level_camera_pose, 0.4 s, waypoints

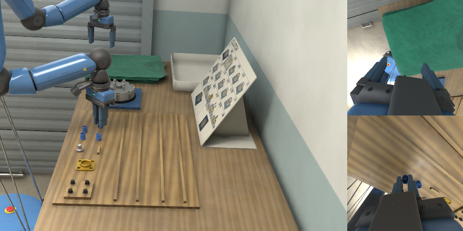R -200 726 1338, 0 100 0, 74 0 -67, 17. L -278 640 1919, 0 100 0, 94 0 -35, 94. Base. Camera 777, 3 46 89, 100 -7 0
R450682585500600500574500433017 L430660730500600500594500465094 B500500500

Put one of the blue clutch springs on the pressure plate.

R456670619500600500574500433000
